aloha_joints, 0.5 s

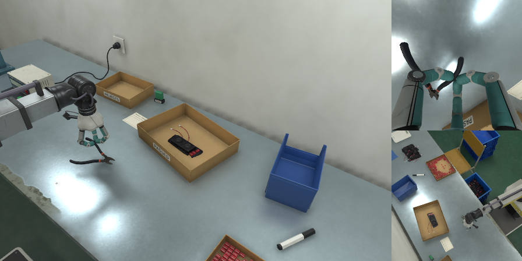R joints 4 69 73 0 -90 -1, 633 -44 809, 1 0 -100, 100 -6 1, 4, tips 0 -15 134, 5 6 131, -6 5 131. Torso joints 576. Camera 175 -826 1546, 64 44 -62, 59 -81 3
[0.077, 0.069, 0.073, 0.004, -1.564, -0.016, 0.03, 0.000, -0.015, 0.134, 0.005, 0.006, 0.131, -0.006, 0.005, 0.131, 0.576]

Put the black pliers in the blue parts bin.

[0.078, 0.069, 0.073, 0.004, -1.564, -0.016, 0.00, 0.000, 0.004, 0.119, -0.007, -0.009, 0.117, 0.007, -0.008, 0.117, 0.633]
